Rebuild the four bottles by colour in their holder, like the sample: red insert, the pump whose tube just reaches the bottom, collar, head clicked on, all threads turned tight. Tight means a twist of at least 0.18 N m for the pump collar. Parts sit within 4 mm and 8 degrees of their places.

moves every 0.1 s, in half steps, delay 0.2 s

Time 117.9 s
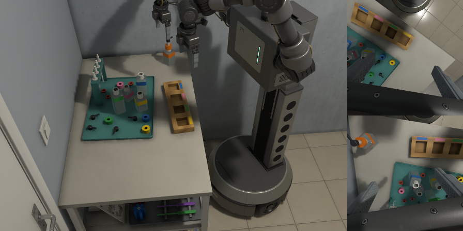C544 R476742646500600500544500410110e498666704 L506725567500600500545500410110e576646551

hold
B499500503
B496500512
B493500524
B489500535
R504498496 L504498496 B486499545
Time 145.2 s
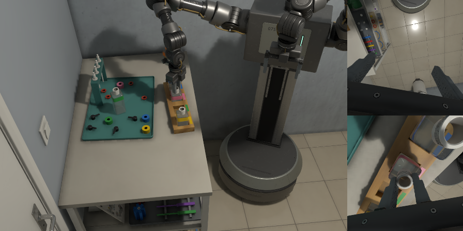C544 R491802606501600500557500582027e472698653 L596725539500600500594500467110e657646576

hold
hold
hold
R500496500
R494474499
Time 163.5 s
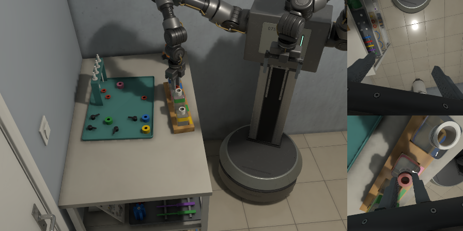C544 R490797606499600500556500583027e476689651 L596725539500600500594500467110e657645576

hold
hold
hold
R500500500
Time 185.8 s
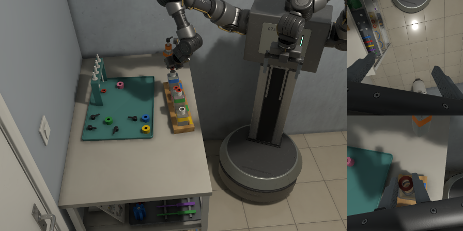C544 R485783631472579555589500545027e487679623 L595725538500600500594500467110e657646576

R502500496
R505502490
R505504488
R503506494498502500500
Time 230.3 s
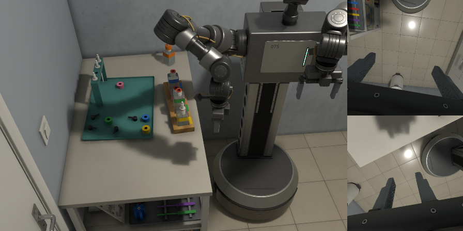C544 R537776514500600500509500600040e491674547 L622722502500600500600500501110e665643557

B501500542
L496500500 B501500529
R496500502 B501500517
B498500506
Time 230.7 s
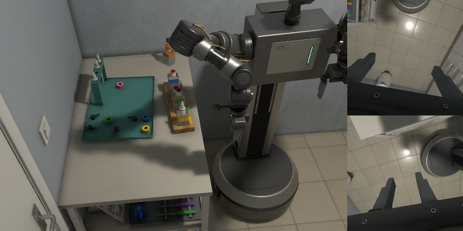C544 R554776504500600500494500600040e505674525 L640722504500600500599500517110e675643567

B487500500
L498498504 B471500497
B458500493
B452501491
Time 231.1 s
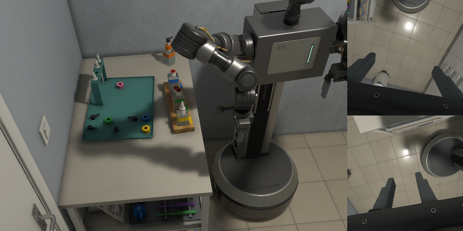C544 R556777506500600501491499600040e506674529 L641723509500600501598500519110e675643575

L497494514 B453501492
B461501494
B476501496
B492501494
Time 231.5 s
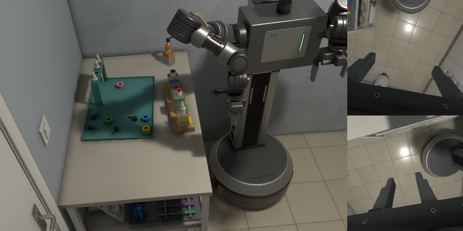C544 R550775530500600499492501600040e502674549 L636721532500600499598500519110e671643593

B500501490
B502501482
B500501471
R495496508 B499501458
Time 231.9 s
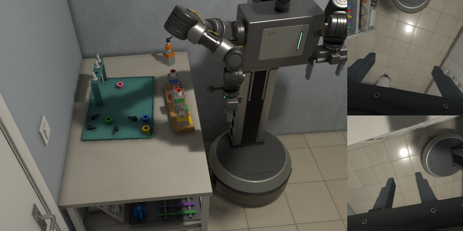C544 R546776531500600500496500600040e498674555 L632723530500600500599500515110e669643593

L495496508 B499501448
R496500504 L496498502 B500501440
B500501432
R500502498500502500500 L498502496 B500501426
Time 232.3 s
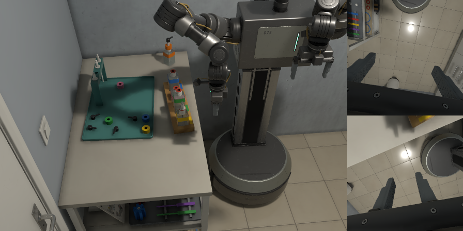C544 R532776542500600500509500600040e489674568 L617722530500600500600500502110e663643587

B500501423
B500501424
B500501424
B500501428
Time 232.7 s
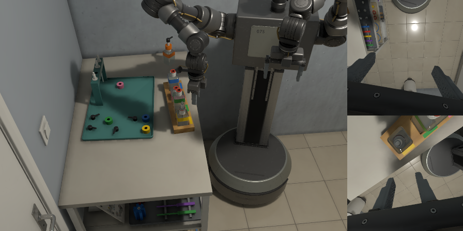C544 R511776561500600500532500595040e475674596 L591722530500600500598500480110e649643577

B500501432
B500501438
B500501447
B500501456
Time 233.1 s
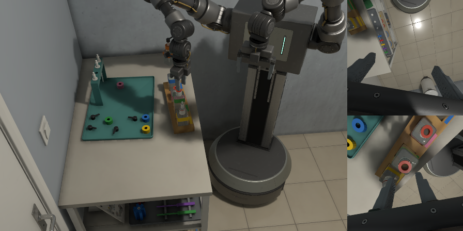C544 R496776585500600500551500586040e468674627 L567722537500600500591500459110e633643569

R502498498 L504500500 B500501467
L504500498 B500501479
L504500496 B500501490
R502500496500498500500
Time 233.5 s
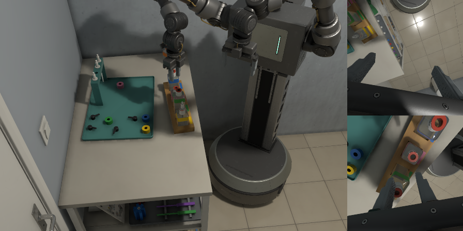C544 R490776599500600500562500579040e467674647 L554722543500600500585500448110e623643567

hold
hold
L500500500
hold
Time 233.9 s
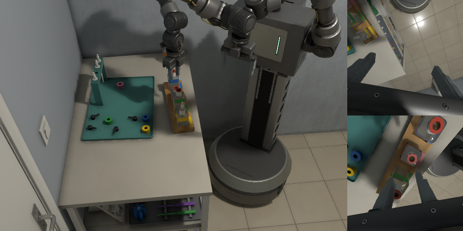C544 R489776600500600500562500579040e467674649 L554722543500600500585500447110e622643567

hold
R496474502500500500489 B500500500
R485452505
R456458516
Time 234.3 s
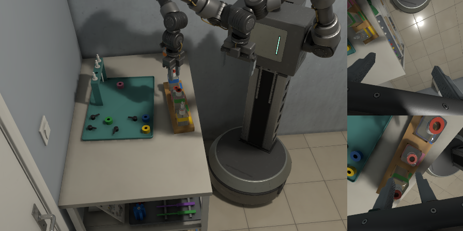C544 R489776600500600500562500579040e467674649 L554722543500600500585500447110e622643567

R423476528500498500500
R398488536
R384492539502498500500
R382492538502496500500e485526547
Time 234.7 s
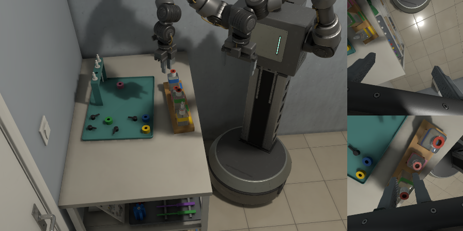C544 R474767605500600499561501579029e467674663 L554722543500600500585500447110e622643567

R384492539
R386492539500498502500
R381492540
R382492538502498502500
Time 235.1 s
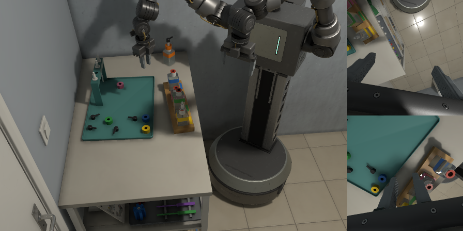C544 R449766613501600499559500581029e464678672 L554722543500600500585500447110e622643567

R380492538502496502500
R382492538
R384494539502498502500
R382492538
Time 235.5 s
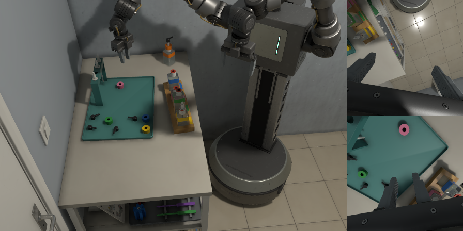C544 R426764621501600499558500582029e463679670 L554722543500600500585500447110e622643567

R382492538502498502500
R388496535
R403500528500496504500
R434514518
